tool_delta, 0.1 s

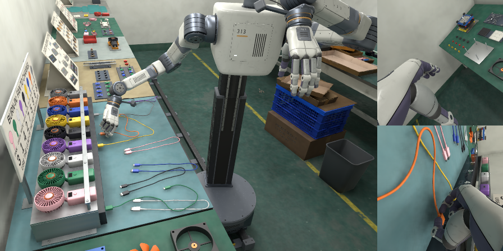R -360 775 1106, -55 81 -21, 42 5 -90, 4, tips 19 33 106, 18 60 108, 6 45 63, -10 43 56, -22 42 50. L 276 293 691, 0 100 0, -4 0 100, 96, tips 15 12 123, 21 -106 124, 4 -106 125, -13 -107 122, -28 -104 102. Base. Camera 791, 3 54 84, 100 -5 0

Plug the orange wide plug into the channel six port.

R498499502501500503496t500506497i501493496m500500500r500500500l500500500 L500500500 B500500500
